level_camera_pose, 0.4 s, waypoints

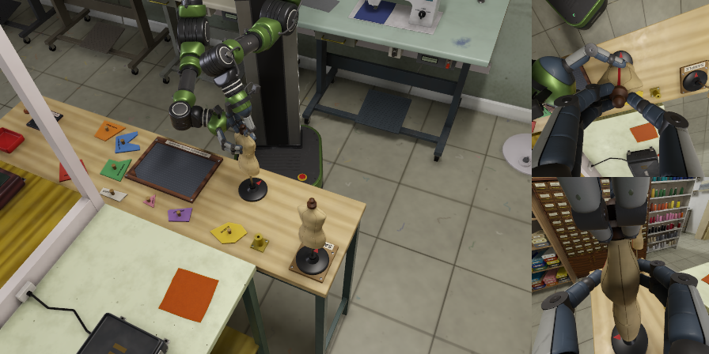R -154 1098 1031, 71 17 -68, -69 0 -72, 42, tips 0 -31 145, 12 28 146, -12 28 146. L -153 1032 1025, 0 100 2, 65 1 -76, 14, tips 0 17 143, 12 -17 146, -12 -13 144. Base. Camera 1338, -6 78 63, 100 8 0
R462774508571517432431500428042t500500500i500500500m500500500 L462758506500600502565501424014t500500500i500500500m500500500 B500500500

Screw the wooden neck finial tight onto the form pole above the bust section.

R462775508571517432431500428028t500534487i500472490m500473491 L462757506501600500485500401000t500495499i500505499m500503499
